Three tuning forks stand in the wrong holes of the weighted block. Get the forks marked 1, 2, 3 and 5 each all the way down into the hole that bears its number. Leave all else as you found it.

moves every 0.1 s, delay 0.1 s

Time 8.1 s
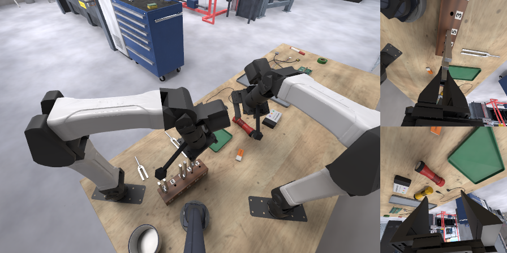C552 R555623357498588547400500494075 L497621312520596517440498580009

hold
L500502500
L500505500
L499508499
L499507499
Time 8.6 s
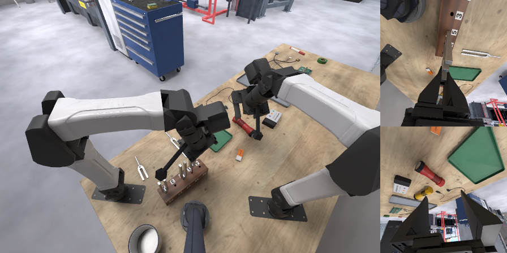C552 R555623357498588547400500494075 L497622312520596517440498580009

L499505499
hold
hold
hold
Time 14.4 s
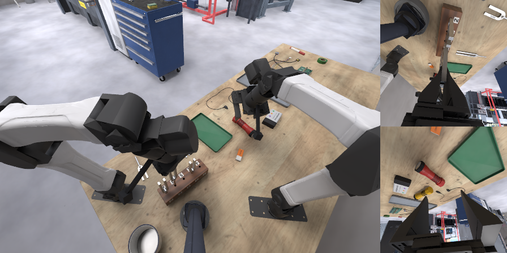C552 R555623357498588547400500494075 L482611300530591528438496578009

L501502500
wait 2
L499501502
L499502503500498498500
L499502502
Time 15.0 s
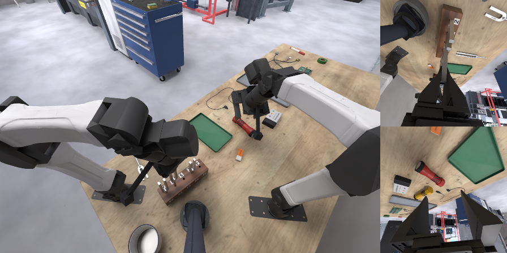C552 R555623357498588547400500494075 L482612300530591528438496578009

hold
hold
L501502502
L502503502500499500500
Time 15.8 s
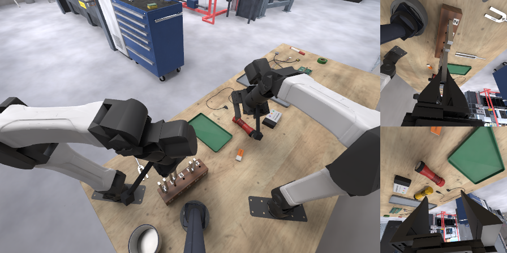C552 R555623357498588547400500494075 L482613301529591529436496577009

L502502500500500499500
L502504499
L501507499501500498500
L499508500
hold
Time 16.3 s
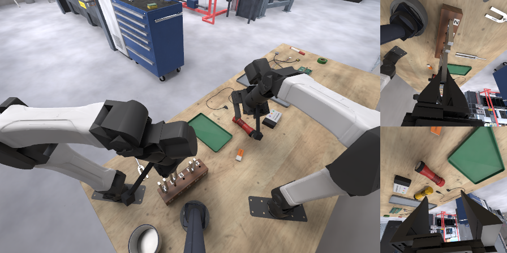C552 R555623357498588547400500494075 L482614301530591529437497577009

hold
hold
L503497500500500502500
L503488500
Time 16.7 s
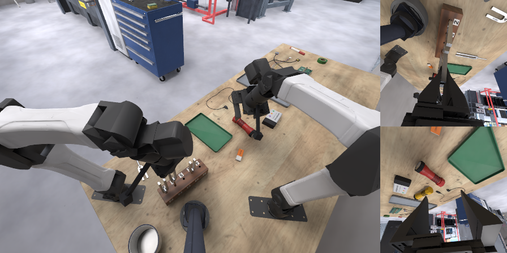C552 R555623357498588547400500494075 L481614301531590529437497577009

L504489500
L504496500
hold
L502500500500500498500
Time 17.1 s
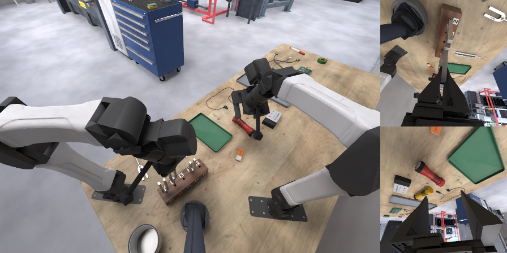C552 R555623357498588547400500494075 L482612301530591529437496577009

hold
hold
L501501499
L501501499500501499500
hold
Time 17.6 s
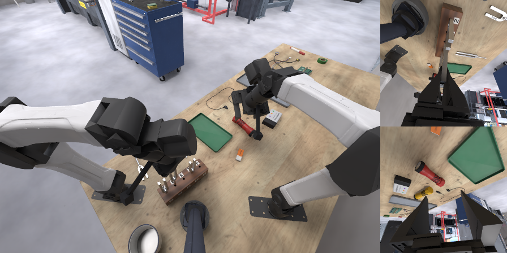C552 R555623357498588547400500494075 L482612301530591529437497577009

hold
L500502499
L500504499501500499500
L500505499
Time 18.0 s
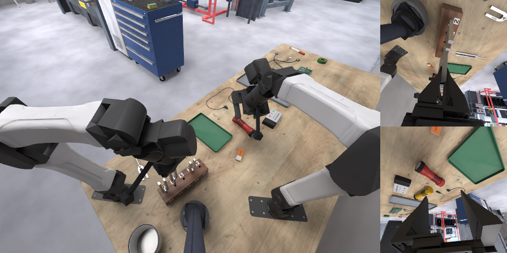C552 R555623357498588547400500494075 L482613300530591529437497578009

L501505499
L501506500
L500509499
hold
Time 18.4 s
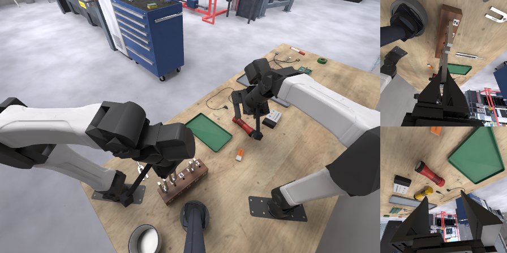C552 R555623357498588547400500494075 L482614300531590529437497578009

L502509500
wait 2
L504498500
L505489500499499503500
L505490500
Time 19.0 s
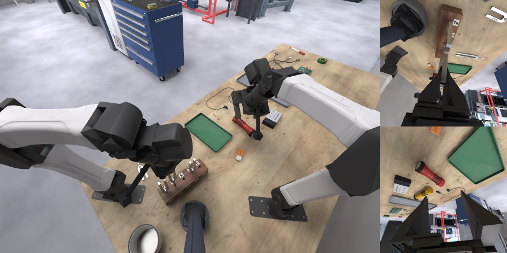C552 R555623357498588547400500494075 L481614300532590529437497578009

L505496500500499498500
L503500500
hold
hold
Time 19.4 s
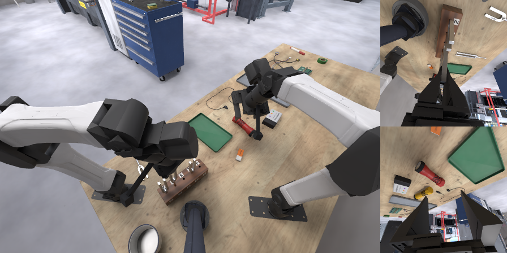C552 R555623357498588547400500494075 L483612300530591529437496578009

L500500501
hold
L500501502
L500502503500498499500
L500502503
hold
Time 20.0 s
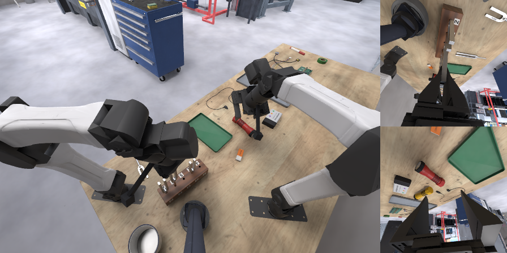C552 R555623357498588547400500494075 L482613300529591529436496577009

hold
hold
L501503500
L501506500
L500508500
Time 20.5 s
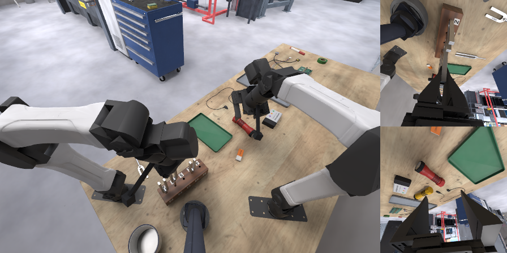C552 R555623357498588547400500494075 L482614301530591529436496577009

L499508499500500499500
L500509499
hold
hold
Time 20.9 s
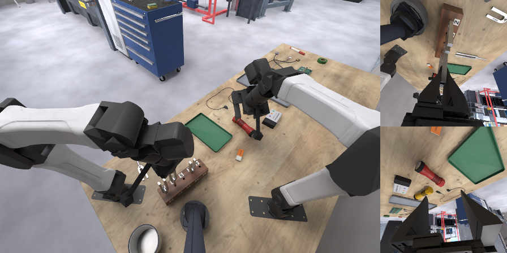C552 R555623357498588547400500494075 L482614300532590529436498577009

L503498500
L504489500500500502500
L504490499
L504496499500500498500
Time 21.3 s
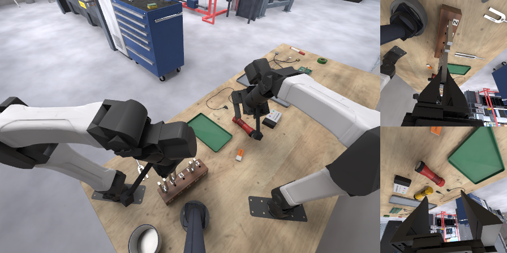C552 R555623357498588547400500494075 L482613300529591529436496577009

L503500499
hold
hold
hold
L500502500
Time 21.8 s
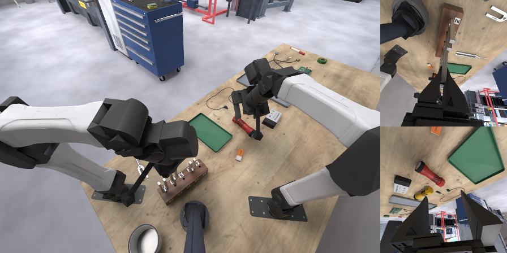C552 R555623357498588547400500494075 L483613300530591529436496577009

L499504501
L499505500
L500505500
L500506500
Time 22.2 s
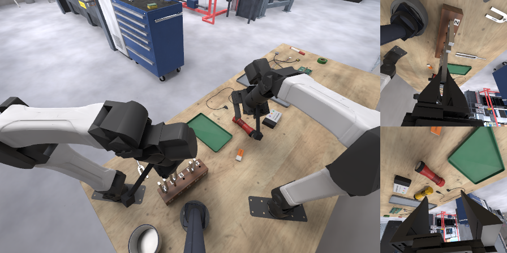C552 R555623357498588547400500494075 L482614300530591529436496577009

L499507499
L499505499
hold
hold
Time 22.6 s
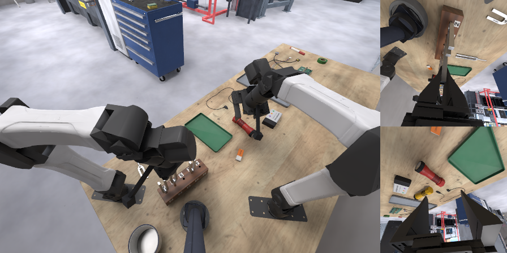C552 R555623357498588547400500494075 L482616300530591529436497577009

L501507500501500500500
L503512500501500501500
L502514501
L501512501
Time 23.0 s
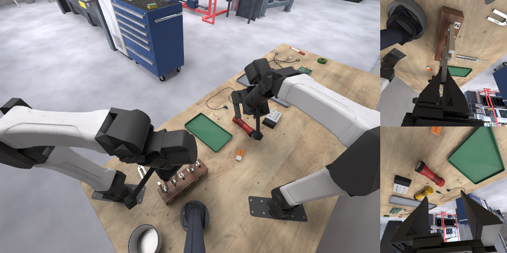C552 R555623357498588547400500494075 L483619300530591529437496577009

L500512500
L500512500
L500508501
L500505501
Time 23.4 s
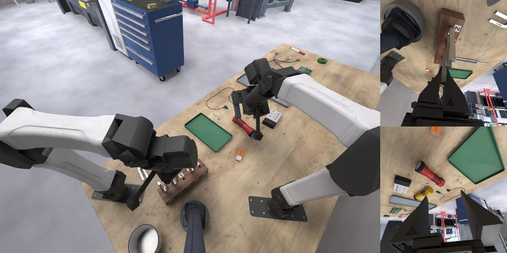C552 R555623357498588547400500494075 L483623300530591530437496577009

hold
hold
L501502500500500500523
L501500500
L501499500
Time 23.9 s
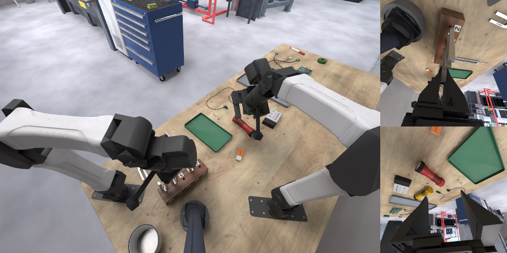C552 R555623357498588547400500494075 L483623300530591529437496577016

hold
hold
hold
hold
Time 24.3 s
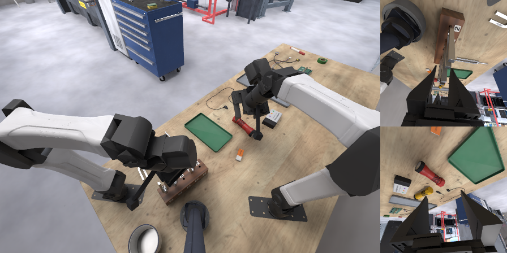C552 R555623357498588547400500494075 L483623300530591529437496577032

hold
hold
hold
L483503490500501500500
L467507481
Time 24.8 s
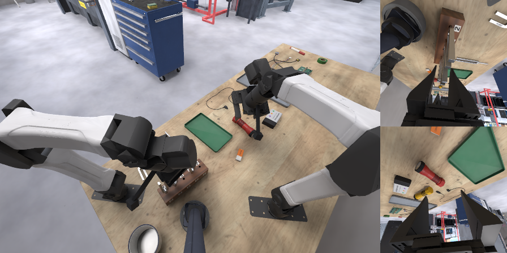C552 R555623357498588547400500494075 L483623300530591529437496577032

L468507483
L485504493500500501500
L496502499
hold
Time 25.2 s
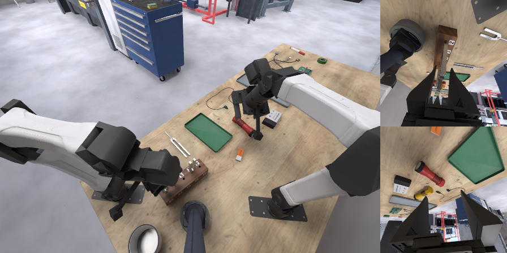C552 R555623357498588547400500494075 L474624295531591528438497578032

L498503500
L500508500500496500500
L503512499500494499500
L503510500
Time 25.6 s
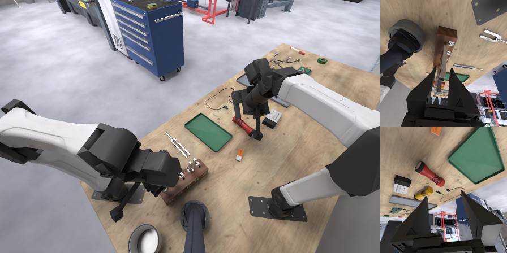C552 R555623357498588547400500494075 L474626294530591529435497576032

L502506500501498500500
hold
L500503500501499501488
hold
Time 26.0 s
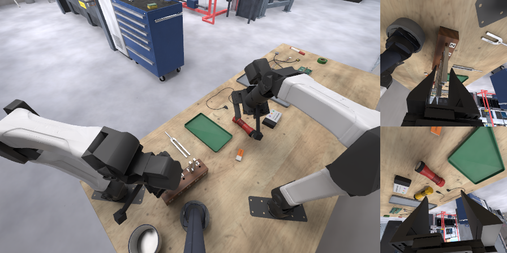C552 R555623357498588547400500494075 L475627294530590530434497575032

hold
hold
L500502501500500500480
hold
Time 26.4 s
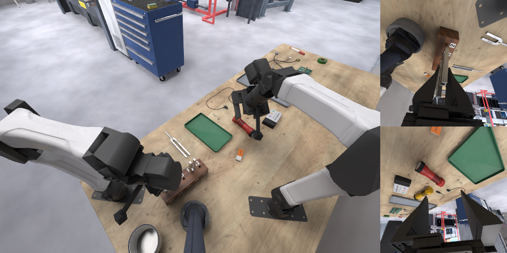C552 R555623357498588547400500494075 L475627294530590530434497575010

hold
hold
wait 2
L500492500
L501482500
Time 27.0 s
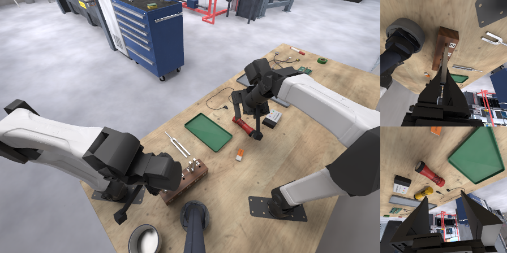C552 R555623357498588547400500494075 L475627294530590530434497575009

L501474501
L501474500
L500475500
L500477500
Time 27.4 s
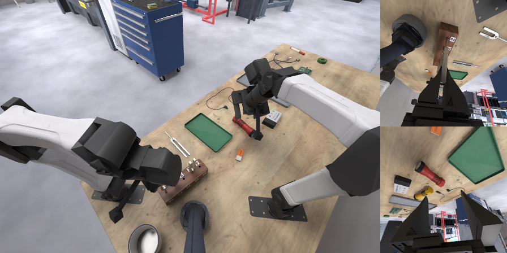C552 R555623357498588547400500494075 L475619294530591530434497575009

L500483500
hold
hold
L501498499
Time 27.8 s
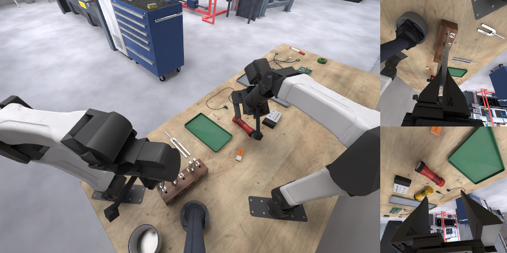C552 R555623357498588547400500494075 L474614295530591530434497575009

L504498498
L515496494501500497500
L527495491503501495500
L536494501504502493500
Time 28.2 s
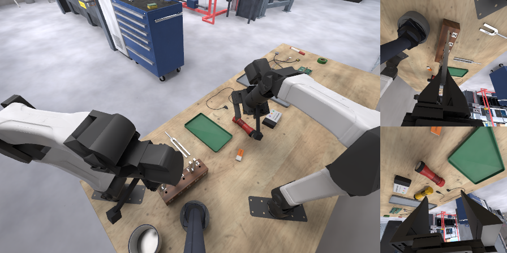C552 R555623357498588547400500494075 L477614293531590531434497575009

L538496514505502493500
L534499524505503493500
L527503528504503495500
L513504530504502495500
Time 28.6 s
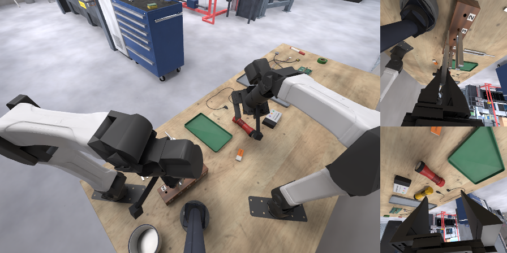C552 R555623357498588547400500494075 L490613298539585534436498577009

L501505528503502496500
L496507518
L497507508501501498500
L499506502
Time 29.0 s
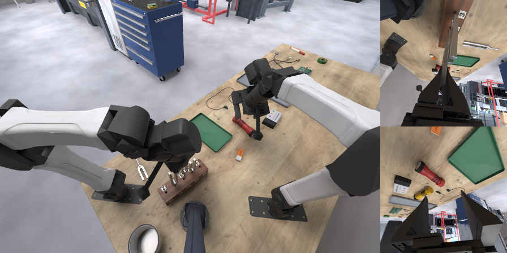C552 R555623357498588547400500494075 L491616306543583536438498578009

hold
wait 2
L500501501
L499502501501499498500
hold
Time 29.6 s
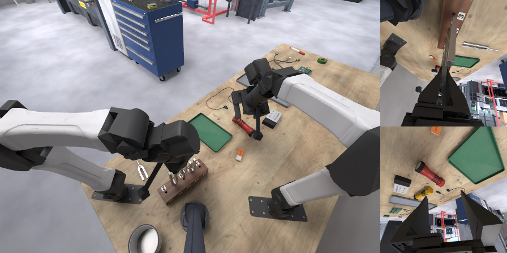C552 R555623357498588547400500494075 L491617307543583536438498578009

L500500502
hold
hold
L501495498500501499500
L501493497500502500500
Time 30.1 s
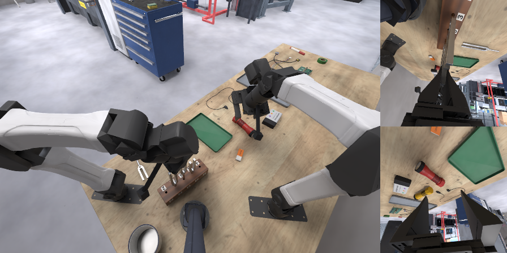C552 R555623357498588547400500494075 L491618307543583536437498578009

L501495497
L502500497500501498500
hold
L502501499
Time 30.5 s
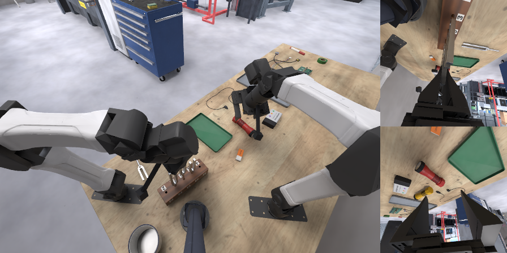C552 R555623357498588547400500494075 L490617306544583536438498579009

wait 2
L500501501500499499500
L500502503500498499500
hold
L501500502
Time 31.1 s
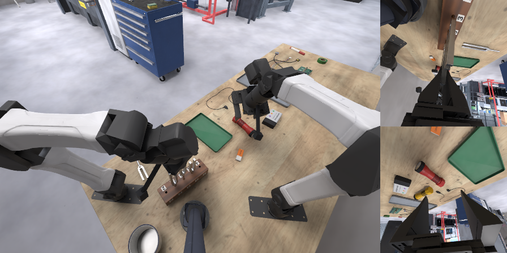C552 R555623357498588547400500494075 L490618306543583536438498578009

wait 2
L501495501
L502491502501499499500
L502493502
L502498502500499498500
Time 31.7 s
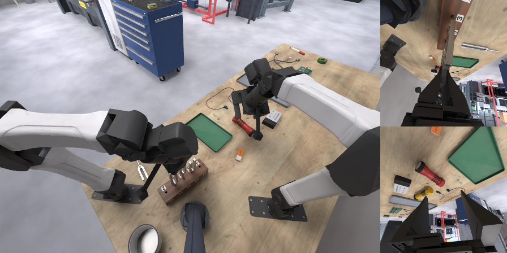C552 R555623357498588547400500494075 L490618306543583536438498578009

L502500501500499498500
hold
L501500501
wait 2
L500502500
